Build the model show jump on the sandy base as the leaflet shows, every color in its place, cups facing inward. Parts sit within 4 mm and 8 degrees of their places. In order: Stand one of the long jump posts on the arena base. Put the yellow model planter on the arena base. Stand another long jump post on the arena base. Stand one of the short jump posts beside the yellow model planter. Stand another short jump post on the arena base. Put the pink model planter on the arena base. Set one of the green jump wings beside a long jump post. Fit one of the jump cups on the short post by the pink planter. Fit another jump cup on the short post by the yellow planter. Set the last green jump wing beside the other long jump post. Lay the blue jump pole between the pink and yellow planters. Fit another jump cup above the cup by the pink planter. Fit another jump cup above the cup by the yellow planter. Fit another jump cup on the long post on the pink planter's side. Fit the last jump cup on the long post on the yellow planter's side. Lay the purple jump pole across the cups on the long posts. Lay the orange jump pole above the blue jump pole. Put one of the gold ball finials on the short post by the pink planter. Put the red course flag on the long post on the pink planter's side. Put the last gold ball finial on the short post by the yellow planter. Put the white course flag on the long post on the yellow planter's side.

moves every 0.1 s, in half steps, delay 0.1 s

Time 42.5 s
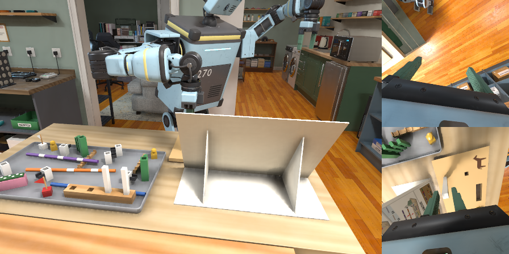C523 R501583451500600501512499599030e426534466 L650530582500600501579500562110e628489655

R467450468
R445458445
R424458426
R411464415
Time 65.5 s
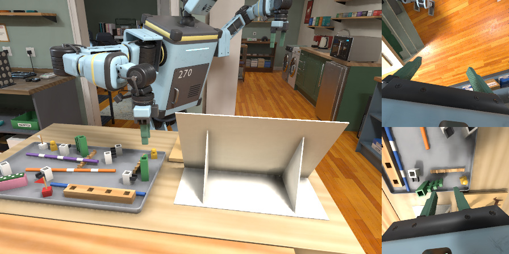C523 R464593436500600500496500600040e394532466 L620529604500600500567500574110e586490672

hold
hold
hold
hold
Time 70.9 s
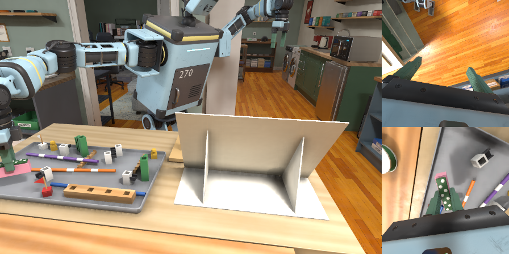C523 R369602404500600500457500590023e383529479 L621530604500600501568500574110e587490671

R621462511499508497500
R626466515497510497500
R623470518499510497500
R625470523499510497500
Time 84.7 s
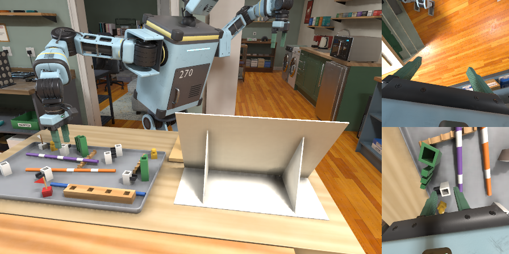C523 R381609455500600501486501401040e367521523 L621530604500600501568500574110e587490671

R500520500
R501518496497500501460
hold
R499514491
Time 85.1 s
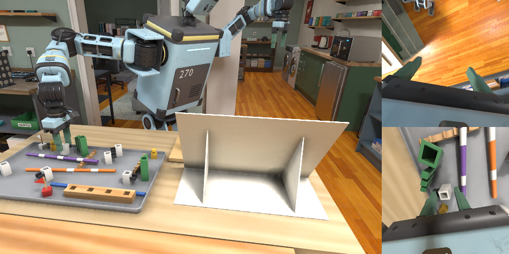C523 R382612457500600502486502401042e367521522 L621530604500600500568500574110e587490671

hold
R499512491
hold
hold
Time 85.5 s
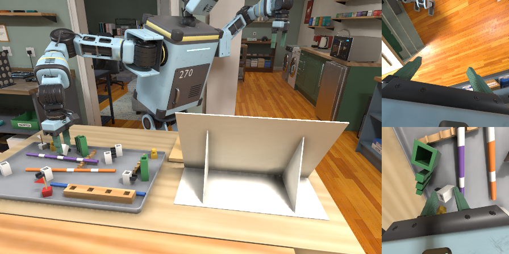C523 R382614455500600500486500401035e367522521 L621530603500600501567500574110e587490671

R500508506503500499500
hold
hold
hold
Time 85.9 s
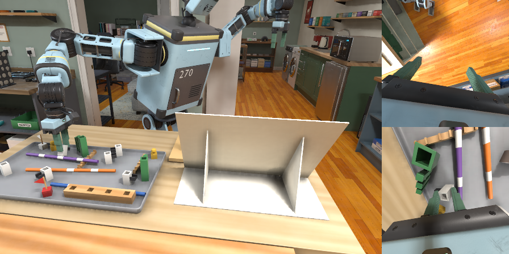C523 R382613454500600499486499401029e367522522 L621530604500600501567500574110e587490671

R500510506504500499515
R500510506504500499510
hold
hold
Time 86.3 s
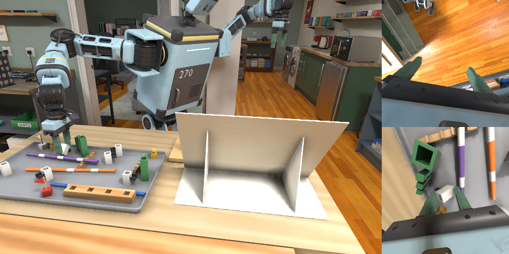C523 R382614455500600500486500401044e367522522 L621530604500600501568500574110e587490671

R499498502
R499486502
R500472500e501494511
R500466500e500492513
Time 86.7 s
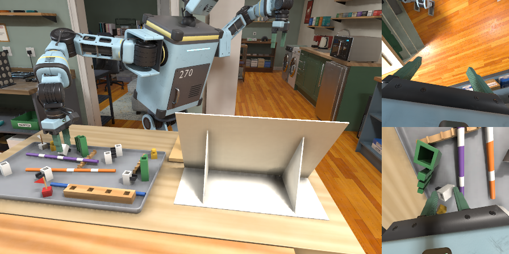C523 R382612455500600500486501401039e367521522 L621530603500600501568500574110e587490671

R500470500e501492511
R500482500
R500494500
hold
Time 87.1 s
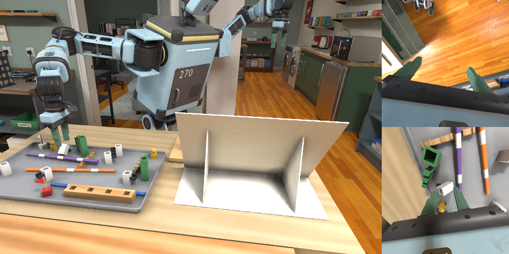C523 R382607455500600500486501401039e367520524 L621530604500600501568500574110e587490671

hold
hold
R500484500500498500500
R503468499500494500500
R509460499500480500500
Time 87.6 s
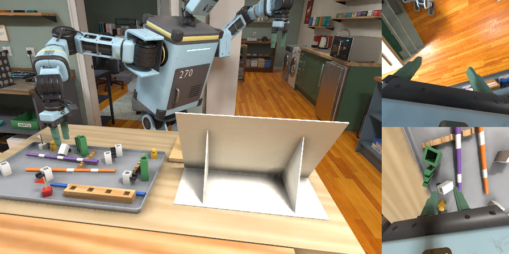C523 R382604455500600501487501401039e367519524 L621530603500600501568500574110e587490671

R517458499500462500500
R520462498500444500500e501494504
R522468497500430500500e499500502
R522476497502422501500e499500497
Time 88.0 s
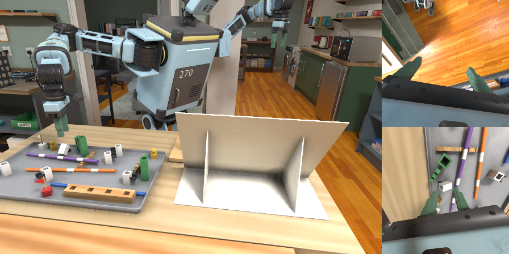C523 R384597455500600500513500401039e368516526 L621530604500600501568500574110e587490671

R520480498502418501500e499500496
R520486498501418498500e501500496
R520492498501418498500e499504496
R520496498500418500500e500508494
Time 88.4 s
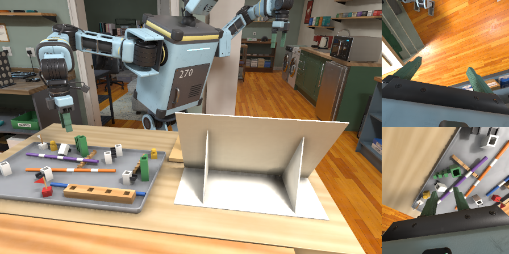C523 R389592455500600501572500430039e368516526 L621530603500600501568500574110e587489671

R518496496500416500500e498510493
R518498498500418500500
R518498498500418500500
R520498498500418500500e501504492
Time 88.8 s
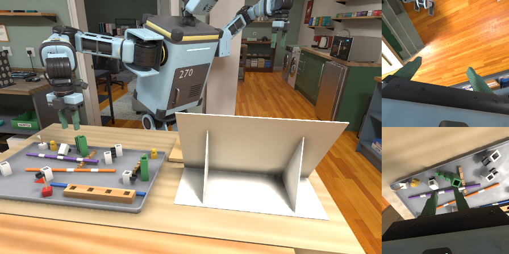C523 R393591454500600501599500485039e367518525 L621530603500600501568500574110e587489671

R522498497500418500500e499508491
R522498497500418500500e499508491
R522500497500420500500e499506489
R522504499500432500500e501506490
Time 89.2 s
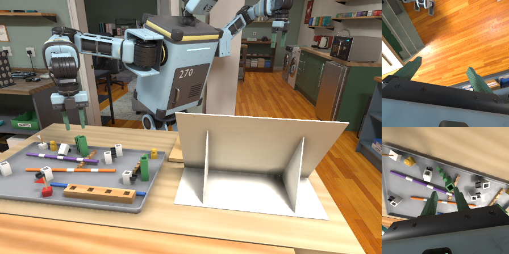C523 R398591454500600501590500544039e367519523 L621530604500600501568500574110e587489671

R520508498500446500500e499506489
R513520498500468500500e499508489
R504530499500488500500
R500526500
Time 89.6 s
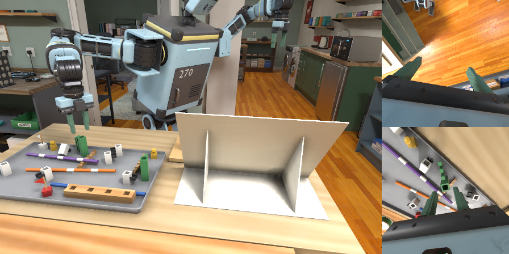C523 R401594453500600501570499572039e367520520 L621530604500600501568500574110e587489671

R500512500
R500504500
hold
hold
hold
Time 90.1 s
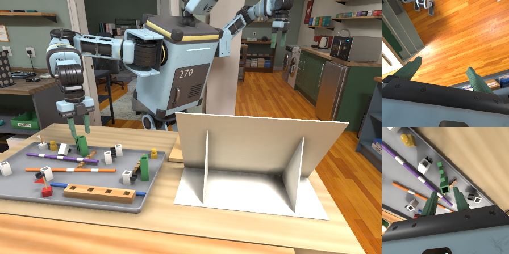C523 R401597453500600501570499572039e367521519 L621530604500600501568500574110e587489671

hold
R497514501
R497528503
R497536501
R499534502
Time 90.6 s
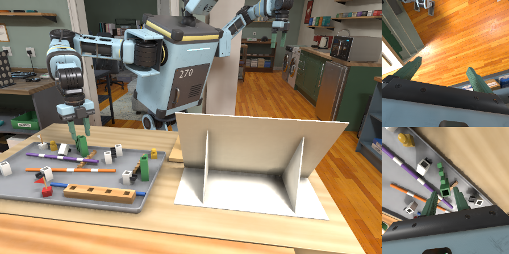C523 R401600454500600501570499571039e367521519 L621530604500600501568500574110e587489671

R500524500
R500510500
hold
R500500500
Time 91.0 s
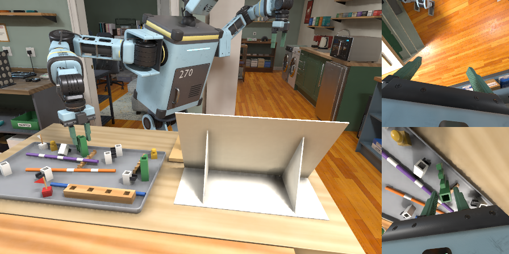C523 R401605454500600501570499571039e367522518 L621530603500600501568500574110e587489671

R500500500502500501461
hold
hold
hold
hold
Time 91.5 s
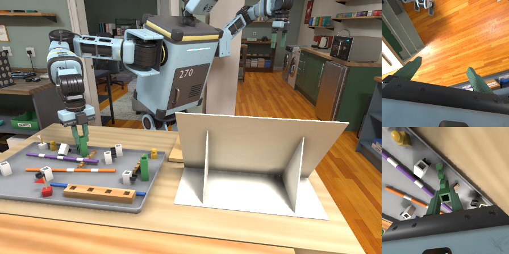C523 R401605454500600501570499571022e367522517 L621530604500600501568500574110e587489671

hold
R500482500e499502510
R503462499e497498514
R514450496500498500500
R529444489500496500500
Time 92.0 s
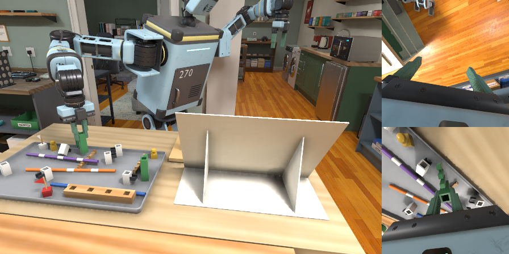C523 R401599454500600501570499572022e367522519 L621530604500600500568500574110e587490671

R559442476500492500500
R586440466500488500500e513500437
R606444462500484500500e520508416
R616448463501480498500e526512403
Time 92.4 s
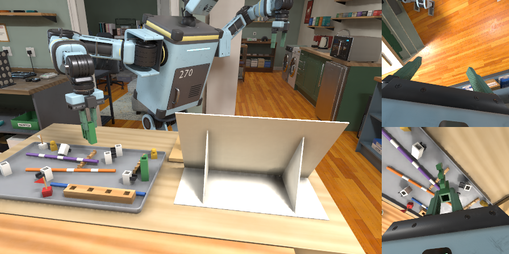C523 R415587448500600501565500576022e369520511 L621530604500600501568500574110e587489671

R620452469501478498500e537512396
R621456473500476500500e547518393
R621458480500474500500e557524395
R621454486500474500500e567528396
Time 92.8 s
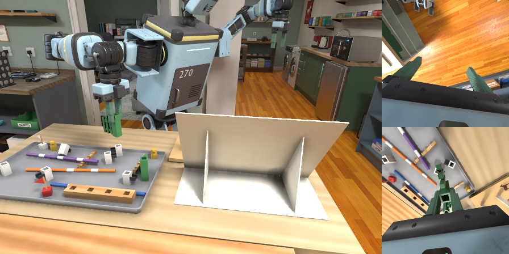C523 R441577442499600501550499586022e377523489 L621530604500600501568500574110e587489671

R623454493500474500500
R623454497500474500500
R623456504500474500500
R623456510501476498500
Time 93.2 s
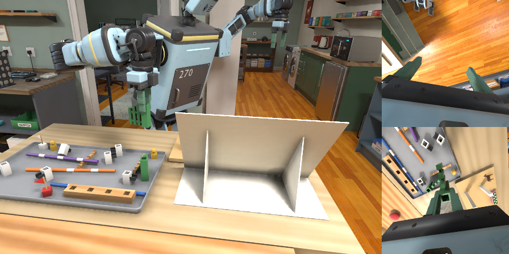C523 R464568441499600501535499594022e394529467 L621530604500600501568500574110e587489671

R625460517501478498500
R624468521500480500500e626506439
R612480523500482500500e610490457
R595494524500486500500e585476474
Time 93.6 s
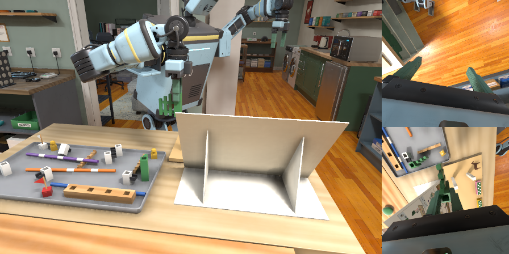C523 R490559444499600501519499598022e420533451 L621530603500600501568500574110e587489671

R560514516e546486488
R527528507
R506528500
R500514500
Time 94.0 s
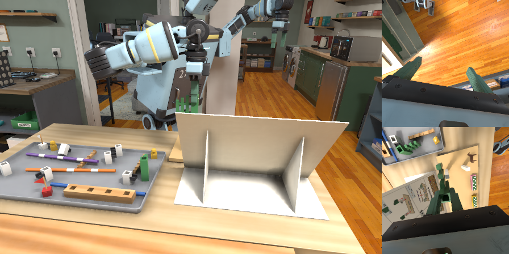C523 R505562448499600501513499599022e432530448 L621530604500600501568500574110e587489671

R500504500500498500500
hold
R500500500
hold
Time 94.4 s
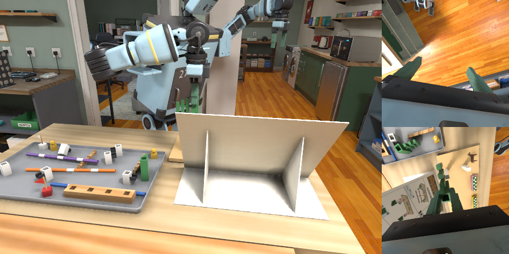C523 R505563448499600501512499599022e432531448 L621530604500600501568500574110e587489671

hold
R494502506498502499500
R488502511
R483508513498500499500
R483512513
